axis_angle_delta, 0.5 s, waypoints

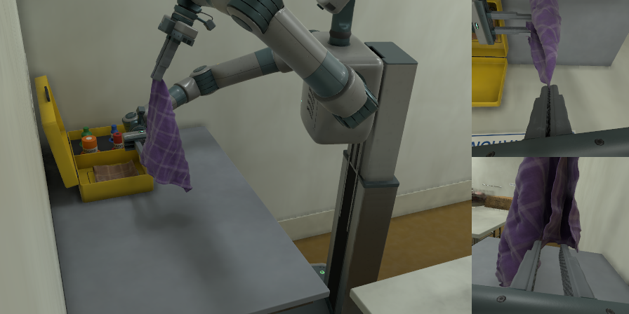R 628 35 201, -28 96 -3, 96 28 0, 30. L 606 81 504, 44 23 -87, -46 89 0, 2. Base. Camera 572 1495 1045, -12 -86 -49, -99 12 4

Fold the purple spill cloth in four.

right position: 0.0 0.0 1.6
left rotation: 0.03 0.07 1.00 0.1; gripper: 0.3
base: 0.0 0.0 0.0
